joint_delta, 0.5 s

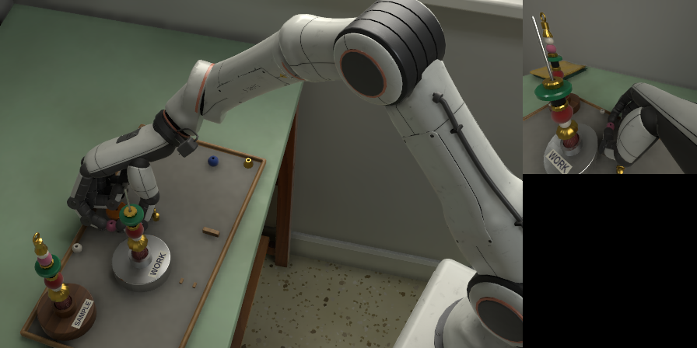R joints 10 39 100 62 56 -100, 681 105 20, -14 51 -85, 90 41 10, 3, tips 25 47 154, 26 81 156, 9 61 98, -14 57 88, -30 57 79. Torso joints 464. Base. Camera 102 588 1144, 30 -51 -80, -86 -52 0

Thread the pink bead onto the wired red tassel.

R527359575401557545497t501504498i501496498m500501493r500501493l499502494 B500500500
